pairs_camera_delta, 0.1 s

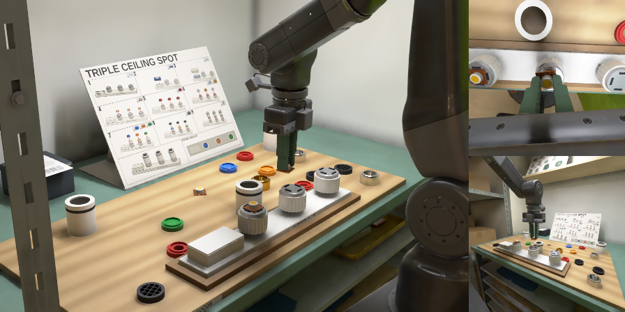R 102 11 1172, -2 93 36, 56 -28 78, 16. Base. Camera 574, 1 -93 -36

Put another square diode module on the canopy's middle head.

position x=+15 y=+5 z=-5 rotation rx=+0.2 ry=+8.1 rz=+2.7 grip=-8 | base forward=+0 left=+0 turn_left=+0.0
